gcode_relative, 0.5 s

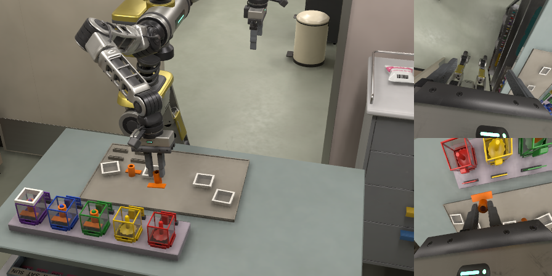R 234 -678 162, 9 -10 -99, -100 -3 -9, 21. L 400 -53 307, 0 0 -100, 0 -100 0, 110. Base. Camera 676 -1867 1123, -20 80 -56, 97 24 0

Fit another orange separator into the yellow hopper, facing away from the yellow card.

T1 G91 G1 X-41.9 Y-97.5 Z0.2 A-0.1 B-1.3 C-0.8 S15.2
